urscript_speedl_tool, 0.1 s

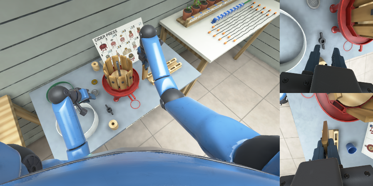R 34 633 538, -1 100 4, -69 -3 72, 11. L -276 681 338, 20 90 38, 89 -33 31, 30. Base. Camera 909, 0 88 48, 100 0 0

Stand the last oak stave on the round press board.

speedl(in_tool([0.024, 0.042, -0.014, 0.03, -0.02, -0.71]), a=5) # right
rq_move(254) # right
speedl(in_tool([0.000, 0.000, 0.000, 0.00, 0.00, 0.00]), a=5) # left
rq_move(175) # left
set_base([0.000, 0.000, 0.00])
